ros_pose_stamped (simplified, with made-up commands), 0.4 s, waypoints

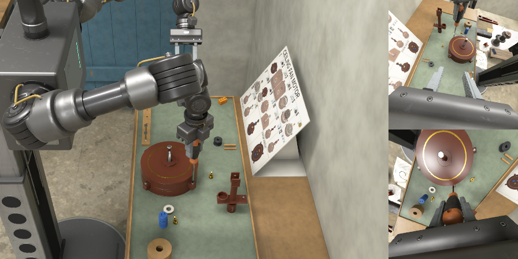R 481 -93 210, 0 -1 -100, 74 68 -1, 33. L 462 244 289, 1 -71 -71, -100 -1 0, 46. Base. Camera 405 -1148 1294, 5 73 -69, 100 -4 4
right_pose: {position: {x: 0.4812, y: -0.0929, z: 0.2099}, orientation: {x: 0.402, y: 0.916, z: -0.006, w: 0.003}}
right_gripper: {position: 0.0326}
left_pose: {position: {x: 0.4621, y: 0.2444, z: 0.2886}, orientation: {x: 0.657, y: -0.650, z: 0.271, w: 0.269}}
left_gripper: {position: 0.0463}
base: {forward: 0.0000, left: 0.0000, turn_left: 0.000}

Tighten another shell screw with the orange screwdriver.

right_pose: {position: {x: 0.4813, y: -0.0933, z: 0.2088}, orientation: {x: 0.767, y: 0.642, z: -0.006, w: 0.003}}
right_gripper: {position: 0.0004}
left_pose: {position: {x: 0.4624, y: 0.2434, z: 0.2893}, orientation: {x: 0.656, y: -0.651, z: 0.270, w: 0.270}}
base: {forward: 0.0000, left: 0.0000, turn_left: 0.001}
